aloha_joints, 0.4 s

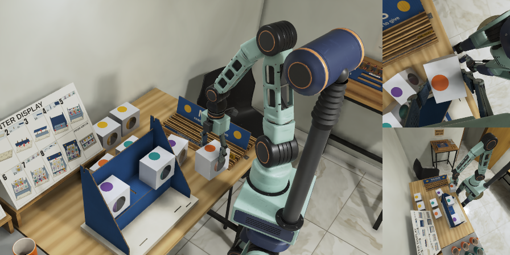R joints 43 14 16 141 -9 30 -87, 277 -136 154, -6 1 -100, -92 38 6, 83. Torso joints 444. Base. Camera -82 1165 1388, 26 -72 -64, -91 -40 9
[0.743, 0.238, 0.274, 2.460, -0.162, 0.519, -1.512, 0.60, 0.444, 0.000, 0.000, 0.000]

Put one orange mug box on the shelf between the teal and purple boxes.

[0.605, 0.102, 0.411, 2.303, -0.044, 0.917, -1.423, 0.58, 0.444, 0.000, 0.000, 0.000]
